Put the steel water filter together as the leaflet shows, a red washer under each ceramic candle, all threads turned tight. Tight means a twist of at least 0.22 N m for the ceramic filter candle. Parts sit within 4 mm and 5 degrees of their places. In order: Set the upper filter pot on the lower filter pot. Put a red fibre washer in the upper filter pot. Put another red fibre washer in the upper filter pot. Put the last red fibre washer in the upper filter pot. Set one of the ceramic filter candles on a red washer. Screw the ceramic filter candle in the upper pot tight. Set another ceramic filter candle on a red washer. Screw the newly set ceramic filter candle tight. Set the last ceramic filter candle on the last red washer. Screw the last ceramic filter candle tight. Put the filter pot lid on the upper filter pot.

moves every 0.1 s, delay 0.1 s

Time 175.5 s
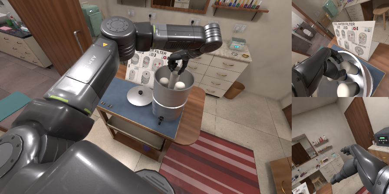C548 R629525243484530594591468526096t515488623i521606624m504606625r487607622l472604602e628601180 L546588371500600500571500430027t515474625i523432625m507433625r490460566l478461560e491535331 E530548

L501515500500502500500
L501510500500532500500
L501509499499553500500
L502508499499561500500
L503508498499562501500
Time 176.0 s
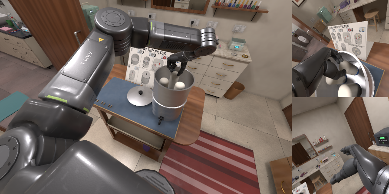C548 R629525244484529594591468526096t515488623i521606624m504606625r487607622l472604602e628601181 L545590373500600501545501411028t516475625i523432625m506432624r490460566l478461560e489530332 E530548

L503508498499563501500t498499500i500501501m500501502
L503508497499561501500e427515507
L502508497499559500500t498499499e433516503
L502508497499555500500
L502509497499551500500i501501500
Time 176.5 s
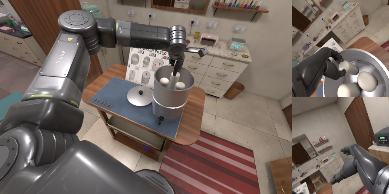C548 R629525243484529594591468526096t515488623i521606624m504606625r487607622l472604602e628601181 L546590372500600501448500414028t515475624i523432626m506431626r490460566l478461560e464532335 E530548

L501509497499548500500t499498500m500502501
L501508497499546501500t500498500i501500499
L501508497499545501500i500500499m501503500e484534503
L501508497499545501500e493543504
L500508498499548501500t501498500m501503500e507549504
